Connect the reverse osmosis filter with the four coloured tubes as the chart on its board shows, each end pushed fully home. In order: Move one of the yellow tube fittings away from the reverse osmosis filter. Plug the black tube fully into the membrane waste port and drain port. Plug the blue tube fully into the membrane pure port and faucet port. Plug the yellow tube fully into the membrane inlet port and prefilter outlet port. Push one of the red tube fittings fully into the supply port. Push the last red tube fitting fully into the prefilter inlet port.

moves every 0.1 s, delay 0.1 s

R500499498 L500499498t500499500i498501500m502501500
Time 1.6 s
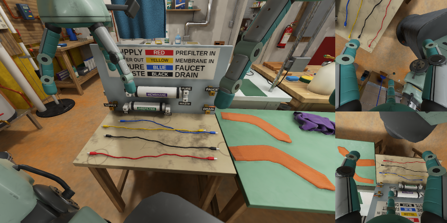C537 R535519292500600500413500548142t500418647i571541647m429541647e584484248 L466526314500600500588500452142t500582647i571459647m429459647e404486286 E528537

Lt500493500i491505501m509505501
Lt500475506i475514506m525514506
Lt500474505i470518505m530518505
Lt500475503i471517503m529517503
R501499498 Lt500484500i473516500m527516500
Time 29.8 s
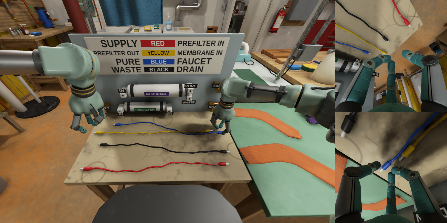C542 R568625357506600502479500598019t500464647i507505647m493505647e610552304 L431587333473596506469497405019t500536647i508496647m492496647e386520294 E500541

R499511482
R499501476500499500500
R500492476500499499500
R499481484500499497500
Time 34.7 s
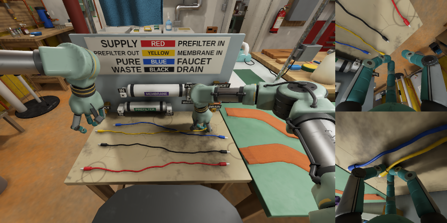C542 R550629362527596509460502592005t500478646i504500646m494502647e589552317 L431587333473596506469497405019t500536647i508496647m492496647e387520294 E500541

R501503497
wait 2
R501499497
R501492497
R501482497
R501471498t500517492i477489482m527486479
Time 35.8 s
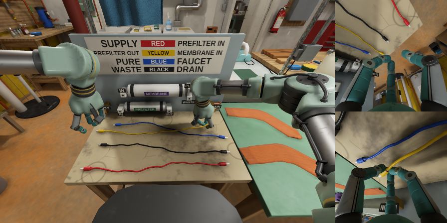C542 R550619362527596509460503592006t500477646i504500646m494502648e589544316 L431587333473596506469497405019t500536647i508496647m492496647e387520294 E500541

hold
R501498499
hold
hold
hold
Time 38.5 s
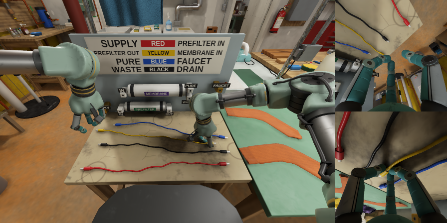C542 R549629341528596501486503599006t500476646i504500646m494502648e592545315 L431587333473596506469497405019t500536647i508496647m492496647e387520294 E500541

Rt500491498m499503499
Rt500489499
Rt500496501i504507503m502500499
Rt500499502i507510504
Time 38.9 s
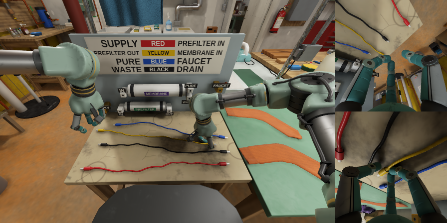C542 R549629341528596501486503599018t500463645i505501645m491504647e592545315 L431587333473596506469497405019t500536647i508496647m492496647e387520294 E500541

Ri507512504
Ri508512504
Rt500501500i509512505
Ri509509505
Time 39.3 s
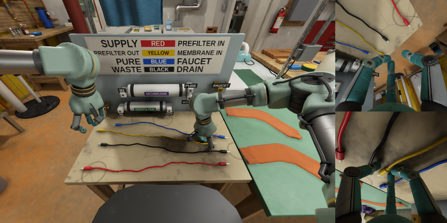C542 R549628341528596501486503599019t500466646i506507646m492504647e592545315 L431587333473596506469497405019t500536647i508496647m492496647e387520294 E500541

Ri508505504
Ri508501504
Ri507498503
Ri506495503
R500499499i506494502 L500501499
R500490498i506493502 L500511501
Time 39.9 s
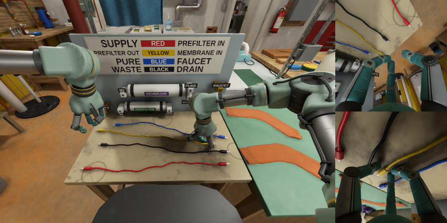C542 R549628341528596501486503599017t500466646i506504646m492504647e592545315 L431587333473596506469497405019t500536647i508496647m492496647e387520294 E500541

R501480497i507495502 L499523504
R506470494i503500502 L497536507
R512469490t500499500i497504500 L496543510
R519478485i495505499e523490487 L496546510
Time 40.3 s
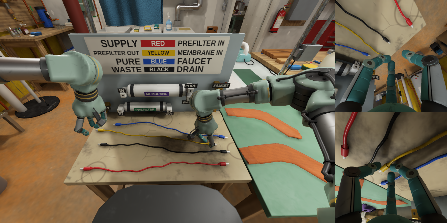C542 R550622340528596501486503599020t500466646i512499648m493504647e594539313 L430595335473596506469497405019t500536647i508496647m492496647e386527297 E500541

R524490481e526497486 L497544509500500501500
R526498480i497502499 L497539508
R524501481 L498533507
R520502484 L498528506
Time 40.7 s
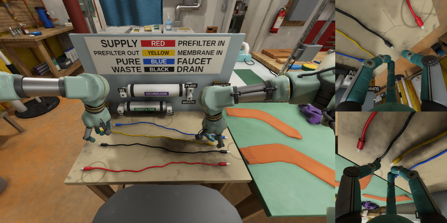C542 R557619334528596501486503599018t500465646i508503647m493504647e603538308 L429610338472596505469496405019t500536647i508496647m492496647e387537300 E500541

R516501487 L498523504
R512501490 L499517503
R510500492 L499512502
hold
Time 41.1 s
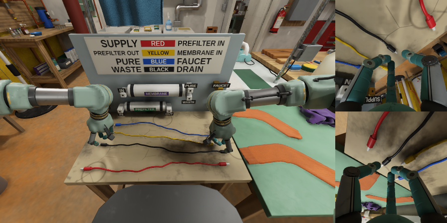C542 R562620330528596501486503599018t500465646i507504647m493504647e607538305 L428618340472596505469497405019t500536647i508496647m492496647e387541302 E500541

L500502500
hold
hold
hold
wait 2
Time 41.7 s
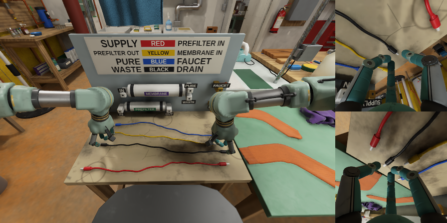C542 R563620329528596501486503599018t500465646i507504647m493504647e608538304 L428620340472596506469497405019t500536647i508496647m492496647e387542302 E500541

hold
hold
L499498499
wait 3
R499507500500499500500 L502507500
R498515500 L503515501
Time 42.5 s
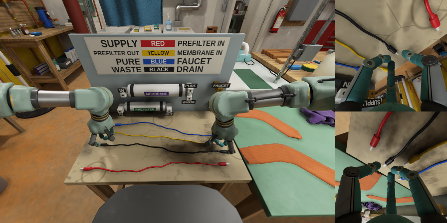C542 R563620330528596501486503599018t500465646i507504647m493504647e608538304 L428620341472596506469497405019t500536647i508496647m492496647e387542302 E500541

R496522501 L505522501
R496522501 L504522501501500499500
R497518501501500501500 L504519500
R498513500 L503513500
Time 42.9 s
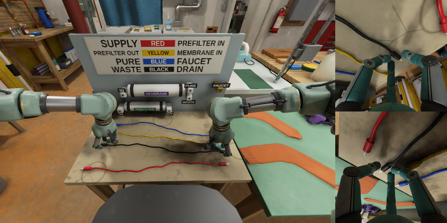C542 R562627330528596501485503599018t500465646i507504647m493504647e606544306 L429627341473596506469497405019t500536647i508496647m492496647e388547303 E500541

R499507499 L502507500
hold
Ri503503502 L500503499i502498503
Ri505504503 Lt500500499i503497504
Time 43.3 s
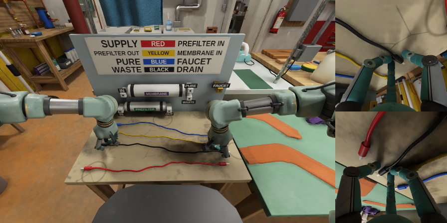C542 R562629331527596502485502599017t500465646i505503645m491504647e606545307 L430629342473596507469498405018t500536647i506497645m492496647e388548305 E500541

Rt500499501i508505504 Li505496505
Ri510506505 Lt500499498i507495505
Rt500504500i499499501m505498499 Lt500496501i499500501m505502500
Rt500505500 Lt500497501
Ri498499501 Lt500497501
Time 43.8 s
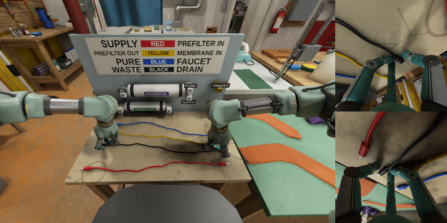C542 R561629331527596502485502599016t500466647i505503645m492504647e606545307 L430629342474596507469498405016t500534646i504498646m491496648e388548305 E500541

Rt500505500 Lt500495500
Rt500505500 Lt500495500m505501498
Rt500505500 Lt500495500
R501503499t500505500 Lt500495500
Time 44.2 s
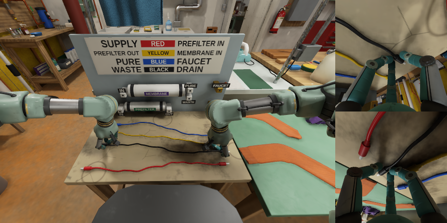C542 R561629331527596502485502599012t500471647i504502646m492503648e606545307 L430629342473596507469498405012t500529647i504499646m492497649e388548305 E500541

Rt500505500 Lt500494500
Rt500506500 Lt500494500
Rt500506500 Lt500496499i496502498m509504496
Rt500507499 Lt500488495i486508490m519510488
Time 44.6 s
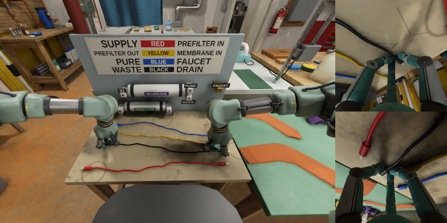C542 R561629331527596501485503599011t500473647i504502646m492503648e606545307 L430629342473596506469498405010t500526647i504498647m492496649e388548305 E500541

Rt500507499 Lt500481491i477513482m528515479
Rt500507498i495497497m510496495 Lt500479489i475514478m530515475
Rt500514494i485491489m520490487 Li474514479m530515476
Rt500522489i477486481m528486478
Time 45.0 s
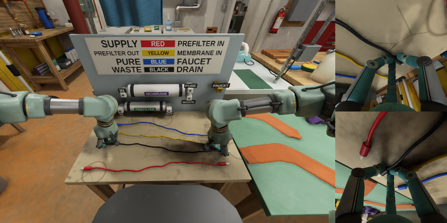C542 R562629331527596501485503599009t500475647i504502646m492503648e606545307 L430629342473596507469498405006t500523645i503500645m493499647e388548305 E500541

Rt500522489i475486479m529485476
Rm529486477 Lt500481491
Li475513479
R501498500 L500498498
R501491500 L500491498
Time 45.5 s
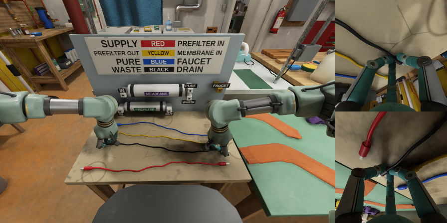C542 R562629331528596501485503599006t500477646i503501645m493501647e606545307 L430629342473596507469498405006t500523645i503500645m493499647e388548305 E500541

R501481500 L500481498
R500471498t500518492i478488483m526488481 L500470498t500483493i477512483m527513480e499485497
R500468497t500515494i482491487m522490485 L500468498t500487495i481509487m523510485e499485497
R500472498t500508497 L500472498
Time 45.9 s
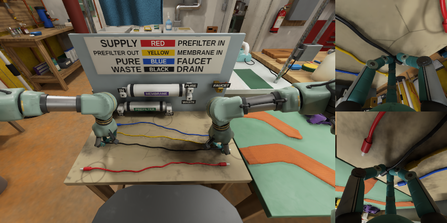C542 R562623330527596502485502599001t500486643i503497644m494497646e607539305 L430623341473596506469498405006t500523646i503500646m493499648e387544302 E500541

R500481499t500508496i479493486m524493484 L500482499m523511484
Rt500496503i498504502m505503500
Rt500498503i500505502m503505500 L500496499
Rt500498503m503504500
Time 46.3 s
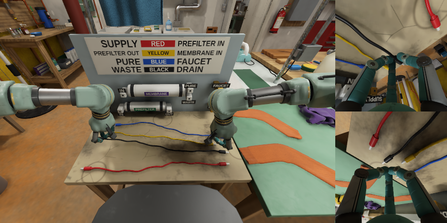C542 R562617330527596502485502599002t500484644i504498646m493499647e607536304 L430617341473596506469498405006t500523646i503500646m493499648e387541302 E500541

Rt500502502
Rt500504501
Rt500492500i501503499m500502498
Rt500492498
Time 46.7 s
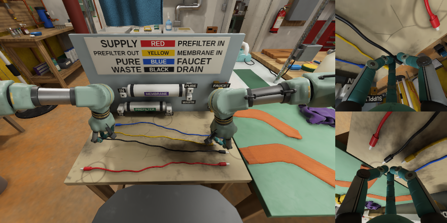C542 R562617330527596502485502599002t500486647i506501647m493502648e607536304 L430617341473596506469498405006t500523646i503500646m493499648e387541302 E500541

hold
Rt500488500m501501500
Rt500486501m501500500
hold
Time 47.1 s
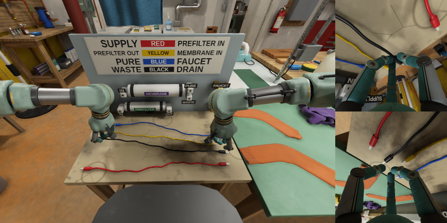C542 R562617330527596502485502599013t500473646i507504646m492504647e607536304 L430617341473596506469498405006t500523646i503500646m493499648e387541302 E500541

hold
hold
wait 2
R500509499500501500500
R499519500500503500500
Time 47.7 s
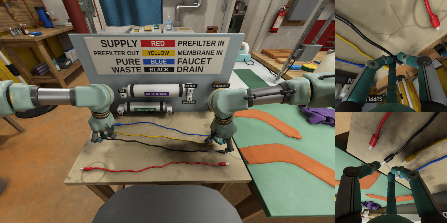C542 R562617330527596502485502599019t500464646i507504647m492504647e607536305 L430617341473596506469498405006t500523646i503500646m493499648e387541302 E500541

R498527500500504500500
R497527500500504500500e495525508
R497523499500503500500e494520507
R498517499500503500500e496517505
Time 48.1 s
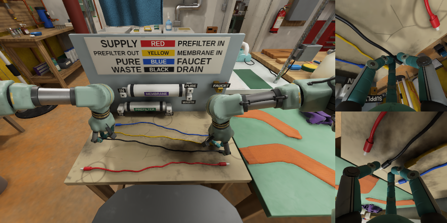C542 R561626331528596500489503599019t500464646i507504647m492504647e605543307 L430617341473596506469498405006t500523646i503500646m493499648e387541302 E500541

R499510499
R500504499
Ri502501502
Rt500501500i503501503 L501499500
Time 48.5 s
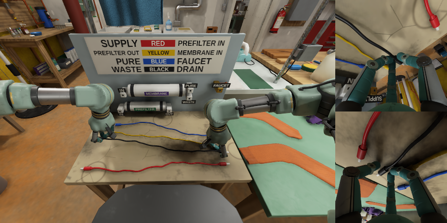C542 R560629331528596500492502600018t500464646i505503645m492504647e605545308 L430617341473596506469498405006t500523646i503500646m493499648e387541302 E500541

Rt500502500
Rt500503500i504502503
Rt500504500i499499501m505498499
Rt500504500
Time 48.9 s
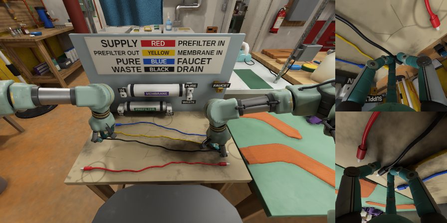C542 R560629331528596500492503600016t500466646i504503645m491504647e605545308 L430617342473596506469498405006t500523646i503500646m493499648e388541302 E500541

Rt500504500
Rt500504500m505499499
Rt500504500
Rt500504500
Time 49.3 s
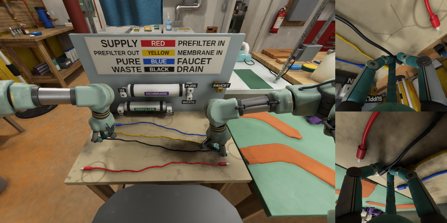C542 R560629331528596500492502600012t500471646i504501646m492503648e605545308 L430617342473596506469498405006t500523646i503500646m493499648e388541302 E500541

Rt500505500
Rt500505500
R502498497t500505500
R502491498t500504499i495498498m510496495
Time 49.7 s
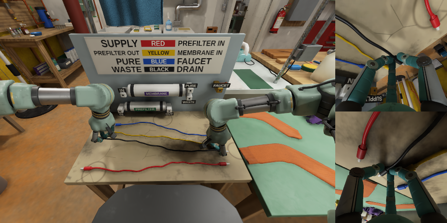C542 R560628331528596500492502600009t500475647i504502646m492503648e605544308 L430617342473596506469498405006t500523646i503500646m493499648e388541303 E500541

R502482498t500511495i485491489m520490487
R501472499t500517492i477488482m527486480
R500469498t500513494i481490486m522489484
R500472499t500513494i480490486m522489484
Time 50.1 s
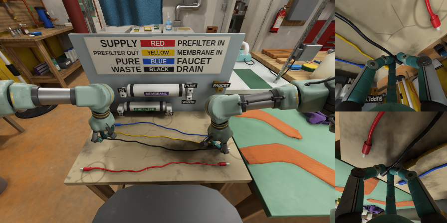C542 R560622331528596500492503600006t500477646i505501646m494502647e605539306 L430617341473596506469498405006t500523646i503500646m493499648e387541302 E500541

R500481499
R500489499
hold
hold
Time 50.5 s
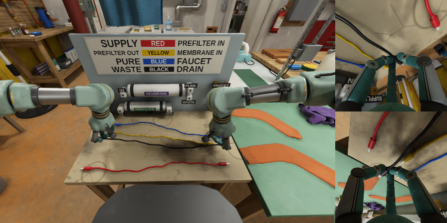C542 R560617331528596500492503600006t500477645i505501646m494501647e605535305 L430617341473596506469498405006t500523646i503500646m493499648e387541302 E500541

hold
R501484501500496500500t500517492i476488482m526487480 L506486500500503500500t500483492i477512482m527513479
R501467504501491501500t500526485i467483468m536481465 L511473501500506500500t500473485i467517468m537519465
R501448506502486502500t500530482i463481462m539479459 L518457503500510500500t500469482i464519462m540520458
R501439507502483503500i463481461m540479458 L522450503500512500500t500469482i464519461m541520458
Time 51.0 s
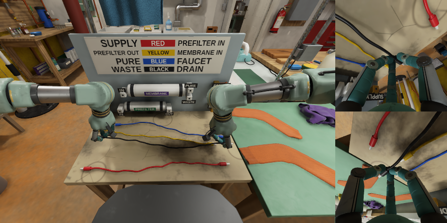C542 R561611331527596502486502599005t500478645i504501646m494501647e607531303 L432612342474596507465498406005t500523645i503500646m493499648e389537302 E500541

R502439508502480504500e512477482 L526445504500514500500
R502444509502478504500e514485483 L530445505500515500500
R502458509503477504500 L537452506499517500500m541521457
R503469509503477504500 L545461505499520500500
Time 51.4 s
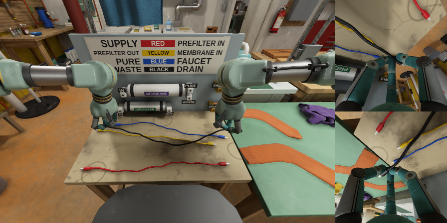C542 R561592335521597510463499593004t500479645i504501646m495501647e611524297 L440595344475596512451498413005t500522645i502499646m493499648e395526304 E500541

R503481509503477503500 L551473505499521501500
R503488509503476504500 L554481504500522500500
R502494509503476504500 L556488504500522500500e539501522
R502497509503476504500 L557493503500522499500
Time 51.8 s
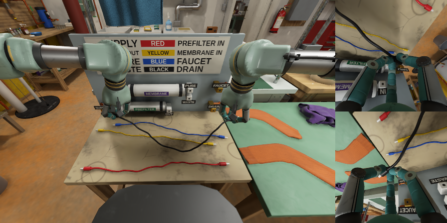C542 R562585339513597518440493580004t500479645i504501646m495501647e616527293 L457586346478596516431497427005t500522645i502500646m493499648e407521309 E500541

R502500509503476504500 L558497503500522500500
R503501509503476504500 L558499503500522500500
R503502509503476504500 L559501503500522500500
R503502508503476504500 L559502503500522499500
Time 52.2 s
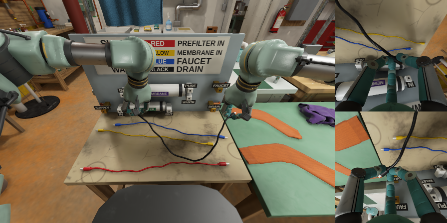C542 R562586342503597524420488559004t500479645i504501646m495501647e621535291 L477585347483596521415496447005t500522645i502500646m493499648e422523316 E500541

R502503509503476504500 L559503503500522499500
R502504509503476504500 L558503503500522499500e545520515
R501505510504476504500 L558503503500522499500e546523514
R502507511504477504500 L557503504500522499500
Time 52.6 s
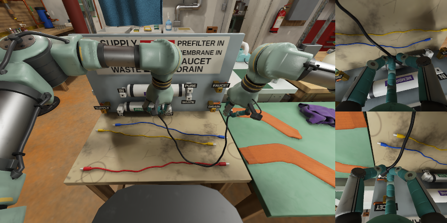C542 R563587346491596526408482535004t500479645i504501646m495501647e624542289 L497586348489596524404496471005t500522645i502500646m493499648e437528320 E500541

R502509513503477504500 L555503505500521500500
R502513514503477504500 L553504506500520500500
R501519517503477503500 L548504508500519500500
R501525520503479503500 L543505510500518499500
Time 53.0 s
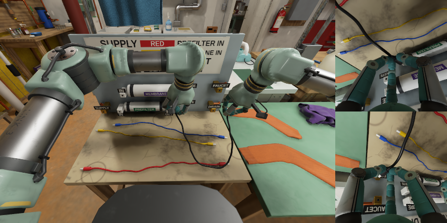C542 R563591350480595525403477509004t500479645i504501646m495501647e626550288 L516588350495597526400496495005t500522645i502500646m493499648e452534322 E500541

R500531523503483502500 L535505513500516499500
R499535524502488502500 L527506516500515499500
R499535522501492501500 L516507521501512499500
R499532519501494501500 L507508523501509500500
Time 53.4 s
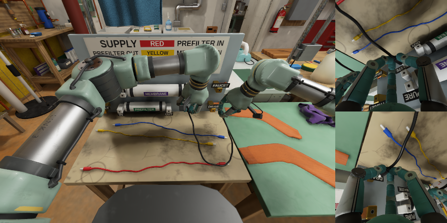C542 R563602358472593523404474489004t500479645i504501646m495501647e623559291 L528590355500597525401496514005t500522645i502500646m493499648e461541322 E500541

R499526516501496501500 L501508523501506500500
R499521513501497500500 L498506519500505500500
R499516509501498500500 L498504515
R499512506501498500500 L498502510500503499500
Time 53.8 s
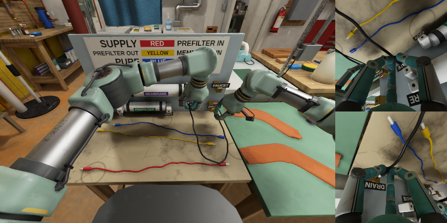C542 R564611364470593522405473484004t500479645i504501646m495501647e621564293 L530593362502597525402496521005t500522645i502500646m493499648e463545322 E500541

R499506503 L499501506
R499502501
hold
hold
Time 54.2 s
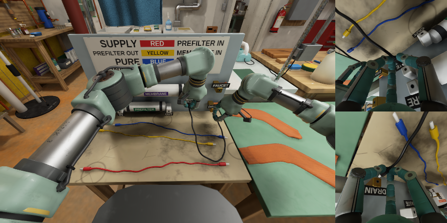C542 R564614365470593522405473483004t500479645i504501646m495501647e620565293 L530594365503597525403497523005t500522645i502500646m493499648e463546322 E500541

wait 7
R498498499 L498498498
hold
hold
L498499499
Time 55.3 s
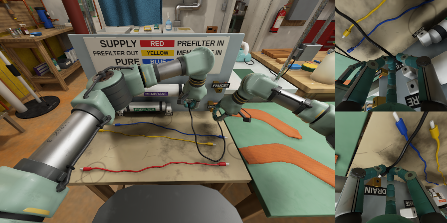C542 R563614365470593522405473483004t500479645i504501646m495501647e620565294 L529594365503597526403497523005t500522645i502500646m493499648e463546323 E500541

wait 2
R497496500 L501496500500501500500
R496494502500499500500 L503494501
R495493504 L504493502
R497494504 L502495503500501500500
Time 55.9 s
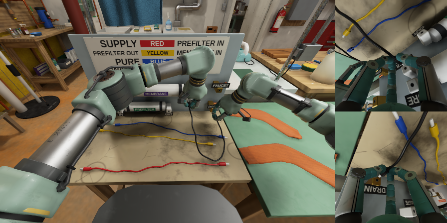C542 R563613366470593522405473482004t500479645i504501646m495501647e619565295 L530593365503597525403497524005t500522645i502500646m493499648e464546322 E500541

R498496505501500500500 L500497504
R498497505 L500498505
R498498505 L499498505
R499498505 L499498505
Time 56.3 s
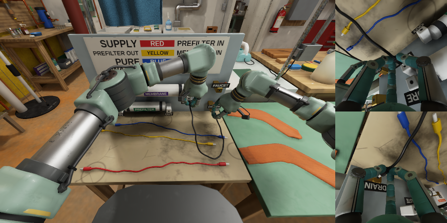C542 R562612368470593523405473482004t500479645i504501646m495501647e618565296 L531593367503597525403497525005t500522645i502500646m493499648e466546322 E500541

R499498506 L498498506
R499498507 L499499506
R498498507 L499499507
R499498507 L498499507
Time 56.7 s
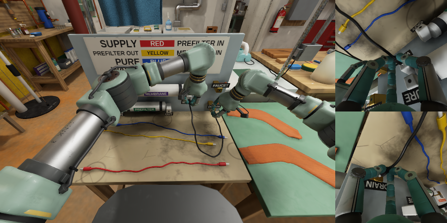C542 R562612370470593522405473482004t500479645i504501646m495501647e617565297 L531593370503597525403497525005t500522645i503499646m494499648e468546322 E500541

R499498508t500532479i460479454m542477451 L497499508t500468480i463521457m542522453
R499498509t500536475i458478447m544476443 L497499508t500465476i460522450m544523446
Rt500539471i456477439m545475435 Lt500462472i458523442m546524438
Lt500461471i457524439m547524435
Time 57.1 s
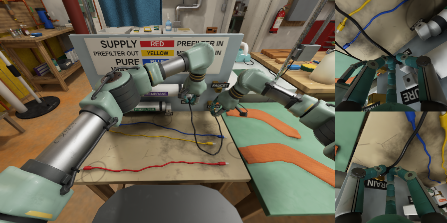C542 R562612373470593522405473482004t500479644i504501646m495501647e615565300 L531593372503597525403497525004t500521645i503499646m494499647e469547322 E500541

R499498504t500538472m545475436 Lt500461471i457524439
hold
Rt500537473
hold
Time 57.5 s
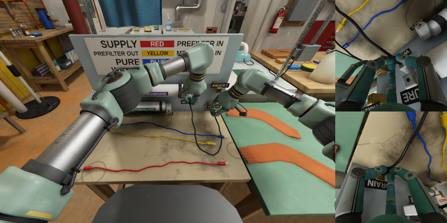C541 R562612373470593522405473482003t500480643i504501646m495502647e615565300 L531593373503597525403497525004t500520644i502499646m494498648e469547322 E500541

hold
R499498506 L496500505
R499498508 L496501508t500462472
R499498510 L495501510
R499499512 L495501512
